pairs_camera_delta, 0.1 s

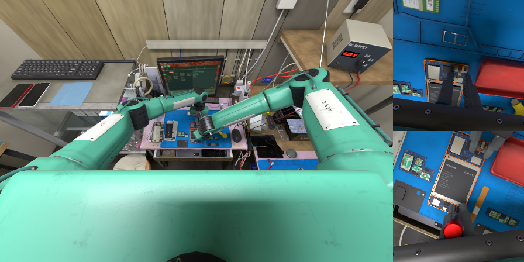R 22 33 798, -15 29 95, 84 -47 28, 6. L 16 -53 878, 0 71 71, 100 1 0, 16. Base. Head 0 60. Camera 765, 0 -49 -87

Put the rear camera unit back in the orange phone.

R: position x=+1 y=+1 z=+2 rotation rx=+0.0 ry=+0.2 rz=-0.1 grip=-6 | L: position x=+1 y=-2 z=-6 rotation rx=+0.0 ry=+0.1 rz=+0.0 | base forward=+0 left=+0 turn_left=+0.0
